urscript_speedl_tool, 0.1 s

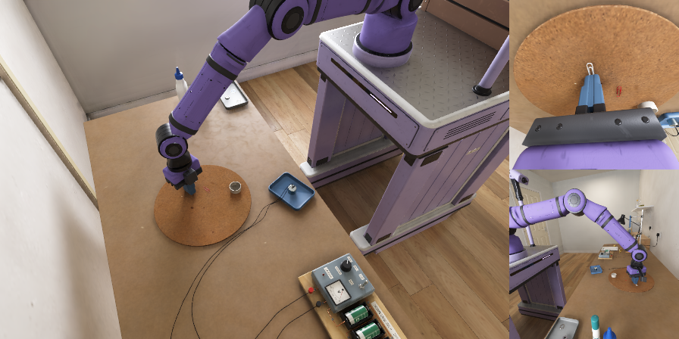R -216 790 585, 8 99 -9, 69 1 72, 0. Camera 810, -2 77 64, 100 2 0

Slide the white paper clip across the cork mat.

speedl(in_tool([0.029, -0.001, 0.002, 0.00, 0.00, 0.00]), a=5)
rq_move(255)
